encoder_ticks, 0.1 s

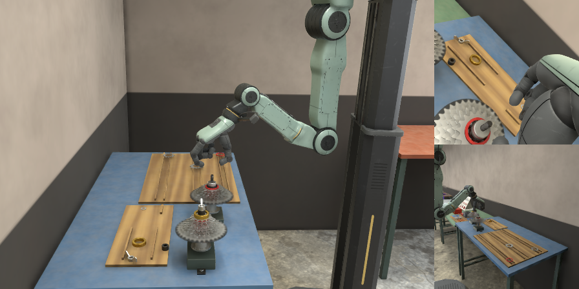R joints -24 -8 135 0 -90 0, 435 180 202, 0 0 -100, 92 40 0, 32, tips 22 21 131, 21 91 133, 8 52 90, -13 48 79. Torso joints 752. Base. Camera 298 1452 678, 9 -95 -30, -99 -10 2
1773,1953,3585,2046,1027,2052,32,22,21,131,21,91,133,8,52,90,-13,48,79,752,0,0,2048

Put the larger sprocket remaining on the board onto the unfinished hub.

1774,1953,3585,2047,1027,2052,56,24,3,147,23,112,150,6,68,129,-13,48,79,752,0,0,2048
